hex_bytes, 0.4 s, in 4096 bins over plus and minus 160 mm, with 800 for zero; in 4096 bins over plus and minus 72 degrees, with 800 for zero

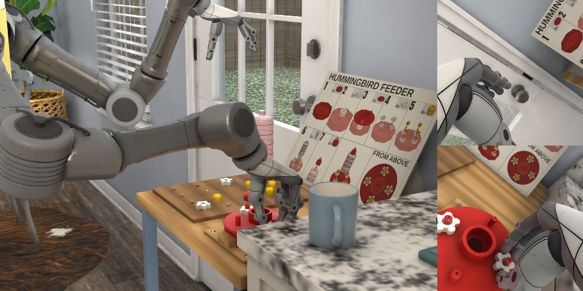R 101 451 1166, 0 100 0, 87 0 49, 25, tips 15 29 134, 25 71 135, 7 69 135, -11 46 60. L 33 196 1785, 12 95 30, -97 18 -18, 104, tips 9 10 133, 25 -112 135, 6 -113 135, -11 -113 131. Base. Camera 508, 0 25 97, 100 1 0

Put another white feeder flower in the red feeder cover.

8028047F6800800800BE780C76582880985380A80384280F800800800800800800800800800000800800800800800800800800800800800800800800800
